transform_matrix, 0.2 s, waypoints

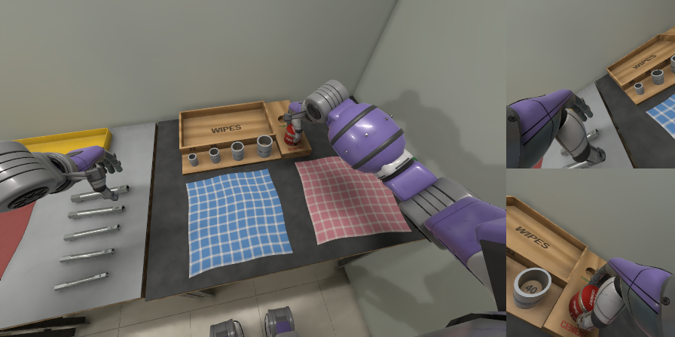R 567 -235 70, 0 0 -100, 100 -6 0, 49, tips 15 13 125, 21 77 126, 3 77 126, -13 70 121. L 433 253 141, 1 0 -100, -100 -9 -1, 62, tips 15 -8 124, 21 -85 125, 4 -86 125, -12 -86 122. Base. Head -11 56. Camera 131 -14 557, 55 -11 -83, -20 -98 0
right matrix: 0.057 0.998 -0.001 0.567 0.998 -0.057 0.000 -0.235 0.000 -0.001 -1.000 0.070; gripper: 0.049; thumb: 0.015 0.013 0.125; index: 0.021 0.077 0.126; middle: 0.003 0.077 0.126; ring: -0.013 0.070 0.121
left matrix: 0.087 -0.996 0.006 0.433 -0.996 -0.087 -0.002 0.253 0.003 -0.006 -1.000 0.141; gripper: 0.062; thumb: 0.015 -0.008 0.124; index: 0.021 -0.085 0.125; middle: 0.004 -0.086 0.125; ring: -0.012 -0.086 0.122
base: 0.000 0.000 0.000
head: -0.200 0.980

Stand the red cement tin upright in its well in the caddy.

right matrix: 0.057 0.998 -0.002 0.567 0.998 -0.057 -0.001 -0.235 -0.001 -0.002 -1.000 0.069; gripper: 0.051; thumb: 0.016 0.013 0.125; index: 0.021 0.078 0.126; middle: 0.004 0.078 0.126; ring: -0.013 0.072 0.121
left matrix: 0.087 -0.996 0.006 0.433 -0.996 -0.087 -0.003 0.253 0.003 -0.006 -1.000 0.141
